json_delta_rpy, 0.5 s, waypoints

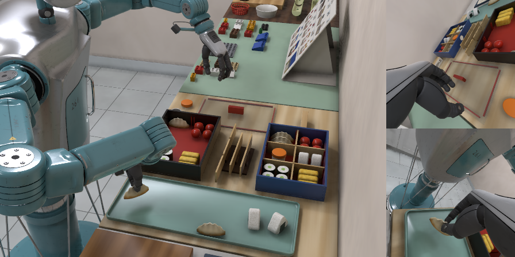R 352 -247 868, 0 1 -100, -54 84 1, 0, tips 15 37 125, 16 56 125, 6 44 69. L 529 259 911, 0 0 -100, -77 64 0, 40, tips 15 -20 124, 21 -74 125, 4 -74 125. Base. Camera 550 -1079 1590, -6 83 -55, 100 6 -1

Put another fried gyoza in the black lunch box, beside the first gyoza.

{"right": {"position": {"x": 18.2, "y": 88.1, "z": 33.6}, "rotation": {"roll": 2.7, "pitch": 0.7, "yaw": -12.2}, "thumb": {"thumb_x": 1.0, "thumb_y": 6.1, "thumb_z": -1.8}, "index": {"index_x": 0.8, "index_y": -5.3, "index_z": -1.6}, "middle": {"middle_x": 0.0, "middle_y": -0.1, "middle_z": -0.2}}, "left": {"position": {"x": -0.1, "y": 0.3, "z": 0.1}, "rotation": {"roll": 0.0, "pitch": -0.1, "yaw": 0.7}, "thumb": {"thumb_x": 0.2, "thumb_y": 1.4, "thumb_z": -0.2}, "index": {"index_x": 0.0, "index_y": 0.2, "index_z": 0.0}, "middle": {"middle_x": 0.0, "middle_y": 0.6, "middle_z": -0.1}}, "base": {"forward": 0.0, "left": -0.1, "turn_left": 0.0}}
